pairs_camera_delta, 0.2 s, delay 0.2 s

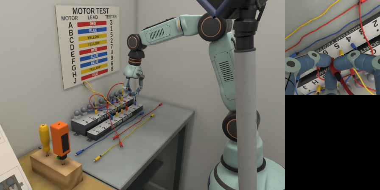R -60 -7 1105, -15 92 37, -99 -16 -1, 8, tips 0 -11 142, 11 4 132, -13 5 132. Base. Camera 587, 3 -93 -37

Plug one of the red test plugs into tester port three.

position x=-66 y=+35 z=-37 rotation rx=+0.6 ry=+12.0 rz=+13.0 grip=-8 thumb thumb_x=+0 thumb_y=+2 thumb_z=-2 index index_x=-13 index_y=-4 index_z=-9 middle middle_x=+13 middle_y=-4 middle_z=-9 | base forward=+0 left=+0 turn_left=+0.0
